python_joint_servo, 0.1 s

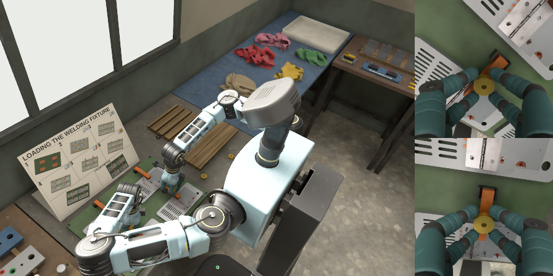R joints 78 18 -104 99 -105 75 -13, 388 -5 38, 0 -1 -100, 15 -99 1, 12, tips 19 -15 131, 19 14 131, -19 15 131, -19 -15 131. L joints 88 58 -116 118 -105 66 13, 387 222 38, 0 -1 -100, 64 -77 1, 12, tips 19 14 131, 19 -14 131, -19 -14 131, -19 14 131. Torso joints 762. Base. Camera -96 626 1139, 35 -62 -70, -81 -57 10
right.servo_j([1.363, 0.306, -1.817, 1.732, -1.828, 1.309, -0.232])
right.gripper.move(0.012)
right.move_thumb(0.019, -0.015, 0.131)
right.move_index(0.019, 0.014, 0.131)
right.move_middle(-0.019, 0.015, 0.131)
right.move_ring(-0.019, -0.015, 0.131)
left.servo_j([1.532, 1.014, -2.027, 2.058, -1.835, 1.147, 0.230])
left.gripper.move(0.012)
left.move_thumb(0.019, 0.014, 0.131)
left.move_index(0.019, -0.014, 0.131)
left.move_middle(-0.019, -0.014, 0.131)
left.move_ring(-0.019, 0.014, 0.131)
torso.move(0.762)
base.move(0.000, 0.000, 0.000)

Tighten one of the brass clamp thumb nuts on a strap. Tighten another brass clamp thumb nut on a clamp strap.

right.servo_j([1.413, 0.294, -1.874, 1.736, -1.794, 1.260, -0.923])
right.gripper.move(0.013)
right.move_thumb(0.019, -0.015, 0.132)
right.move_ring(-0.019, -0.014, 0.131)
left.servo_j([1.492, 1.021, -1.987, 2.056, -1.853, 1.162, 0.933])
left.gripper.move(0.013)
torso.move(0.764)
